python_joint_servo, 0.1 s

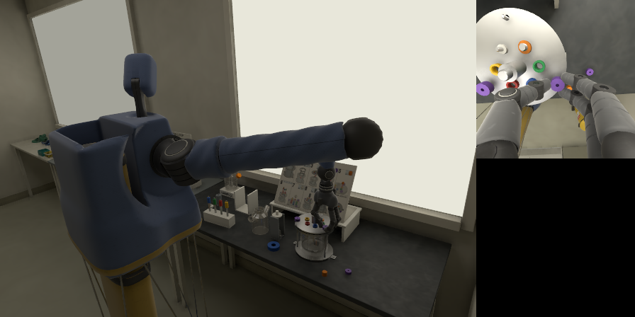R joints 114 62 -132 116 -67 1 -129, 636 -448 185, 0 0 -100, -2 -100 0, 15, tips 0 -19 176, 15 19 178, -15 17 178. Torso joints 807. Base. Camera -449 -1109 954, 63 71 -33, 73 -68 -6
arm.servo_j([1.997, 1.075, -2.297, 2.022, -1.177, 0.025, -2.245])
arm.gripper.move(0.015)
arm.move_thumb(0.000, -0.019, 0.176)
arm.move_index(0.015, 0.019, 0.178)
arm.move_middle(-0.015, 0.017, 0.178)
torso.move(0.807)
base.move(0.000, 0.000, 0.000)

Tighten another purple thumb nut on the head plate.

arm.servo_j([1.972, 1.086, -2.260, 2.018, -1.197, 0.022, -1.824])
arm.gripper.move(0.001)
arm.move_thumb(0.000, -0.011, 0.173)
arm.move_index(0.015, 0.012, 0.176)
arm.move_middle(-0.015, 0.013, 0.176)
